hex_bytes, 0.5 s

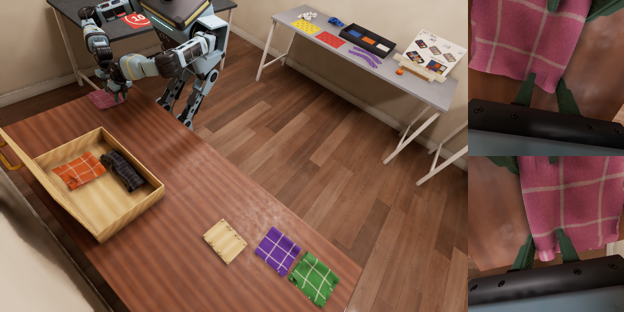R -529 990 1200, 1 99 -10, -64 -7 -76, 37. L -453 989 1124, -12 99 1, 64 7 76, 36. Base. Camera 1005, 15 76 63, 98 -19 0

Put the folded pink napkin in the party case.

7FF834820800800800B868037BE805800800800BAC800800800
